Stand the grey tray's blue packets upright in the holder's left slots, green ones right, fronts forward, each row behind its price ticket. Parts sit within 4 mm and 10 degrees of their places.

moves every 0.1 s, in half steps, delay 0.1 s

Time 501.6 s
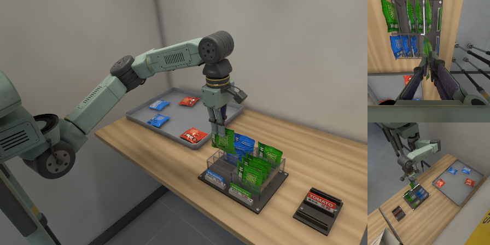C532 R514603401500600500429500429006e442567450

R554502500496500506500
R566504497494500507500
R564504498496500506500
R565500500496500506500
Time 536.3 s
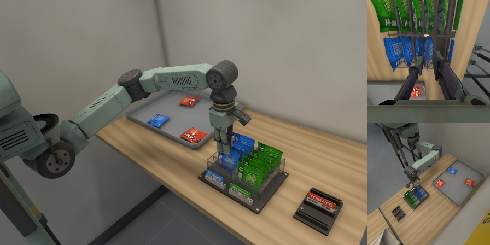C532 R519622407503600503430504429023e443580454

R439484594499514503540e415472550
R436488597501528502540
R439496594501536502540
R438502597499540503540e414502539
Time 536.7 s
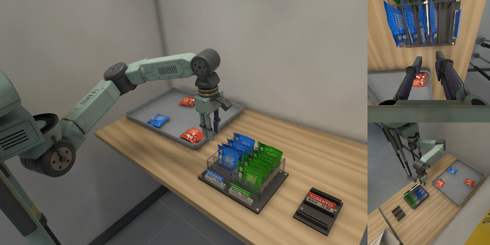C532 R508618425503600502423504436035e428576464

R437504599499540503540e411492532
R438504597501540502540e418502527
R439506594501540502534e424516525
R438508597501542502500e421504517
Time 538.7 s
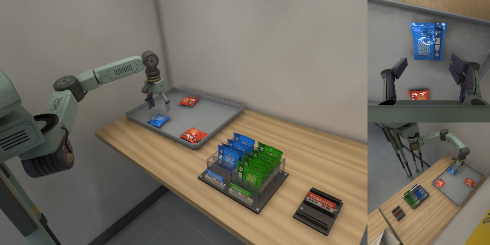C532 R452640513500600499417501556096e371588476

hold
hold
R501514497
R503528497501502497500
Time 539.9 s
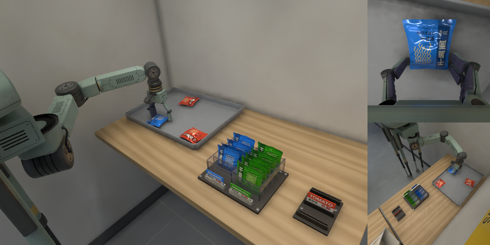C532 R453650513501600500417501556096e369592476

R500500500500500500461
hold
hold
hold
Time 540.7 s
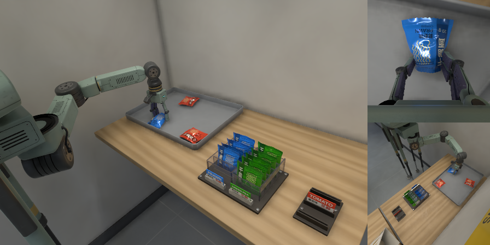C532 R452649513500600500417500556058e369592476

hold
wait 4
R502496499
R502486499
R500468500
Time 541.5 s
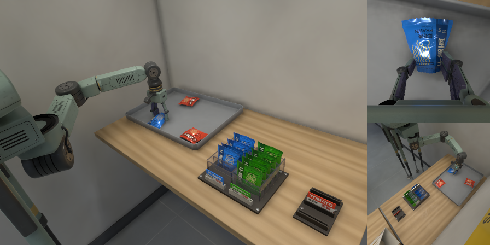C532 R453649513500600500417500556057e370592476

R498452501
R500444500
R500446500
R502464499
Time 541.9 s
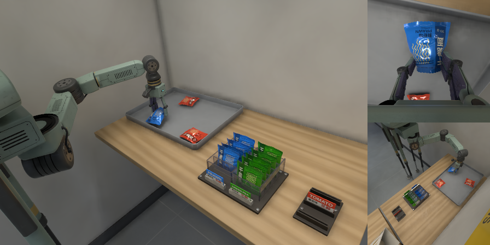C532 R452641513501600500417500556057e370588476

hold
hold
hold
hold
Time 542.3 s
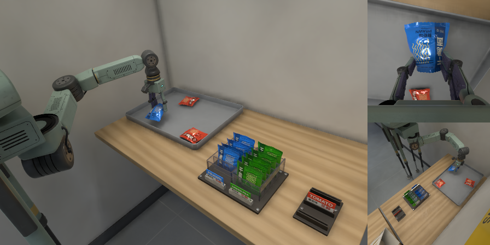C532 R453636513501600500417501556057e370586475

hold
hold
hold
hold
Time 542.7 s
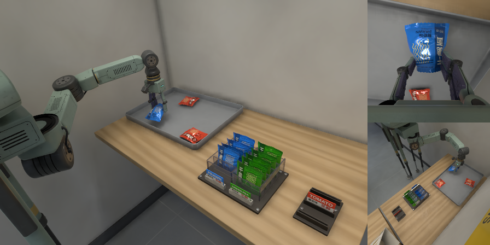C532 R453636513501600500417501556057e370586475

hold
hold
hold
hold
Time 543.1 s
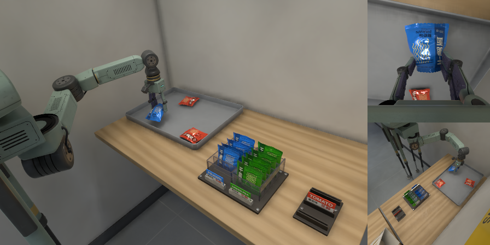C532 R453636513501600500417501556057e370586475

hold
hold
hold
hold
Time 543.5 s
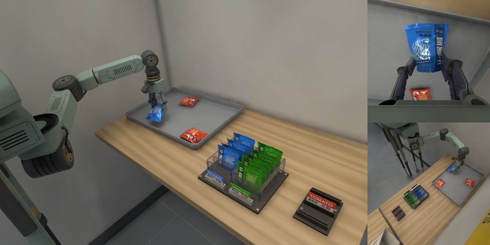C532 R453636513501600500417501556057e370586475

hold
hold
R517474467500502500500
R536450434500504500500
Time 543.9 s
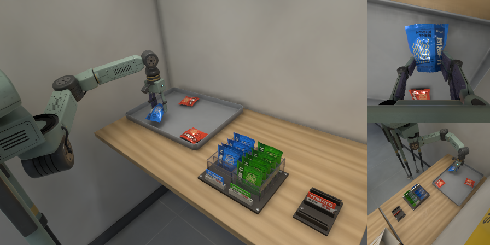C532 R453636513501600500417501556057e370586475

R550438415509506494500
R550444415514504488500
R551450412518504482500
R548460411518504482500
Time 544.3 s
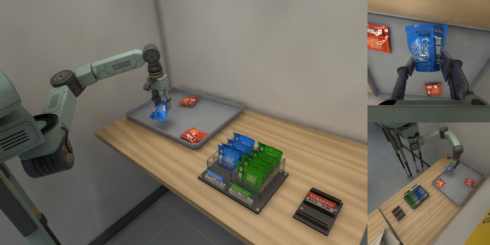C532 R461625497505600506419501559057e371579474

R551472408520506479500
R552482405520506479500
R551488403520506481500
R552488401520504481500
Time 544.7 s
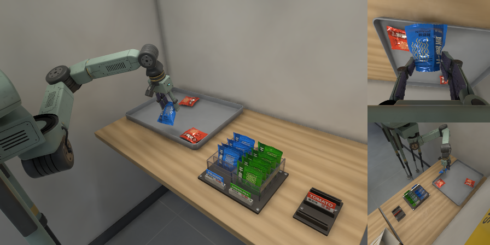C532 R473618475521595522422503562057e372573472

R551490402520504481500
R551492402522506480500e555492503
R552490401522506480500e574504507
R551492403520504481500e591512506
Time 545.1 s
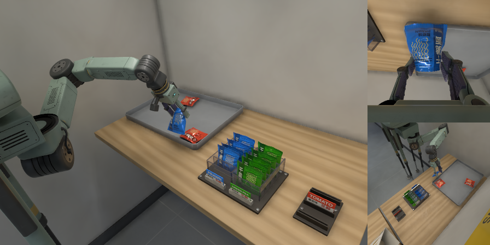C532 R484616454535586536425503566057e383570472

R551490403521504483500e605504498
R552490401523504482500e612484483
R551490403523504482500e613464465
R551490402523504482500e619462454
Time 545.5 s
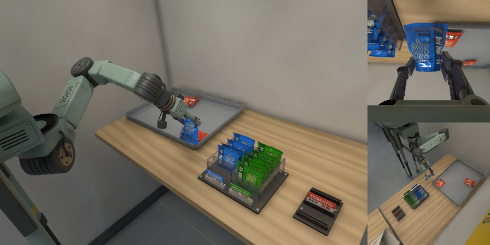C532 R493615436545576546427503568057e400569471

R549490402523504482500e629488450
R551492402523504482500e630496438
R554494405523502482500e624488422
R553496414521502483500e608480411
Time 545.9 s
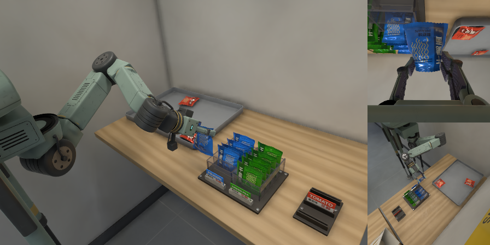C532 R503613415556561556429501570057e427565460

R548510448517502484500e572492438
R543522485514502486500e544506465
R526518505
hold
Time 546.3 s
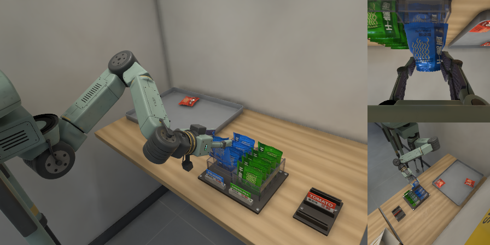C532 R514614403563545563429500570057e444563446

R500500500
R498500501500500500500
R500502500
hold
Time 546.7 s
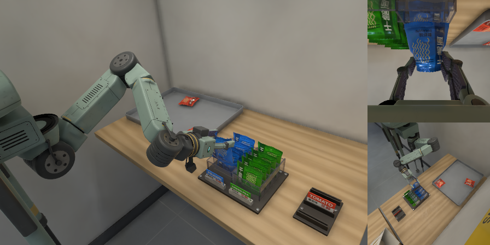C532 R515615404563544564429500571057e444563446

R500500500
hold
hold
hold
hold
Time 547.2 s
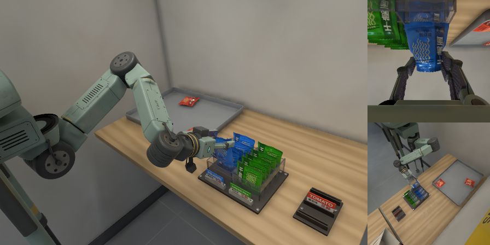C532 R515615404563544564429500571057e444563446

hold
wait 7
R500510500
R502520499499500503500
R502526499
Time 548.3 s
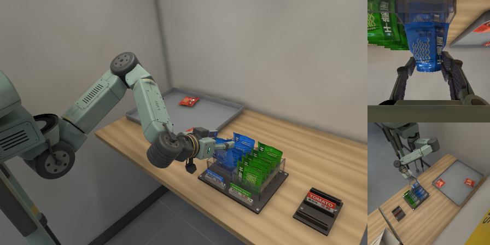C532 R515617404563544564429500571057e444564446

R501528502499500503500
R500530500
R499534498
R498538496
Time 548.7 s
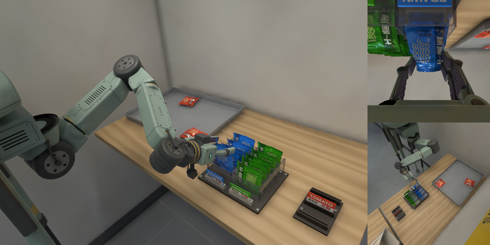C532 R515623404562546563429499571057e446566446

R500538494498500501500
R500528496
R501518497499500498513
R503510497
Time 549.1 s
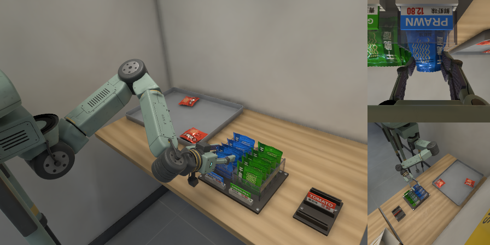C532 R515629403562546563429500570057e449570445

R504504494500500500528
R503498497497498499500
R502498499497498497500
hold
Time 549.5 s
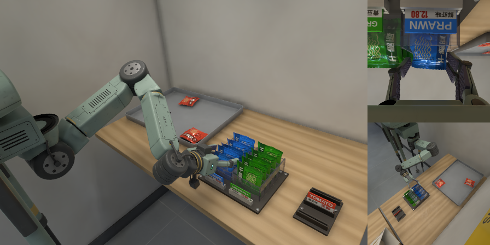C532 R516630402562546563429501570084e450571444

R500500500
hold
hold
hold
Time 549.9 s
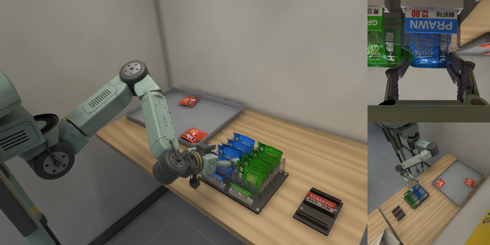C532 R516630402563546563428502570086e450571444

hold
hold
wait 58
R489494489
R479490480
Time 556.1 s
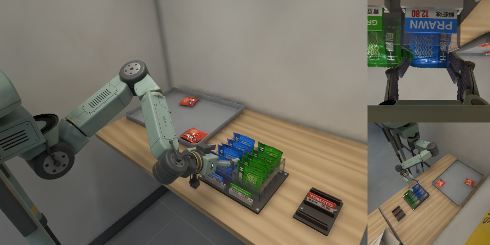C532 R516630402563546563428502570086e450571444

R476488473e511502489
R476484479498498501500
R477462501493498505500
R475438529490500508484
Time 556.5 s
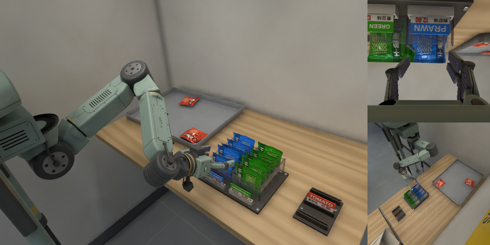C532 R510627398562547563428502570086e451571442

R466440559489500511500e415474567
R456456578489500511500e398488578
R455470585487500512500e388498576
R453474586489500511500e383504569
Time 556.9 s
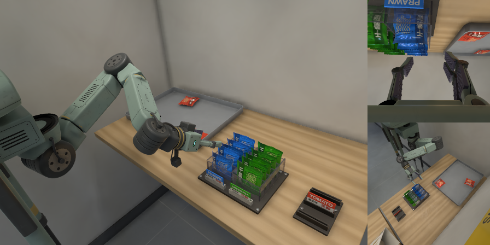C532 R502615413558558558428502570070e430566459

R459478575491500510500e399510554
R468484559492498507500
R483490533495498504500
hold
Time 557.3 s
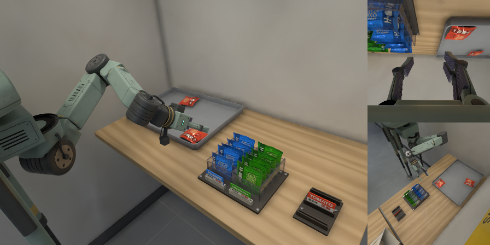C532 R495611425554564554428502569070e413568467

hold
hold
hold
hold
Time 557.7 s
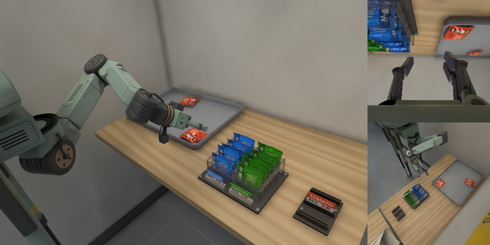C532 R495611425554564554428502569070e413567467

hold
hold
hold
hold
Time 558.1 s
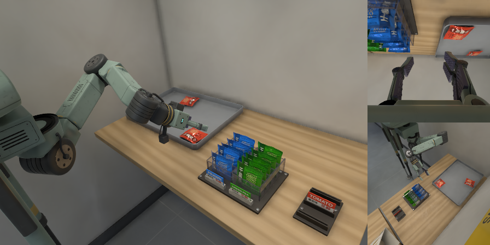C532 R495611425554564555428502569070e413567467

hold
hold
hold
hold
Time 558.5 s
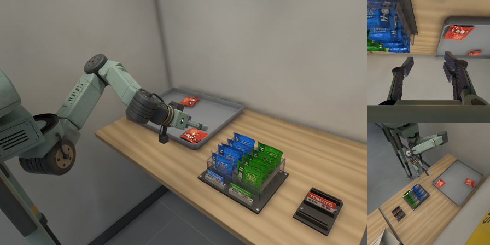C532 R495611425554564555428502569070e413567467

done
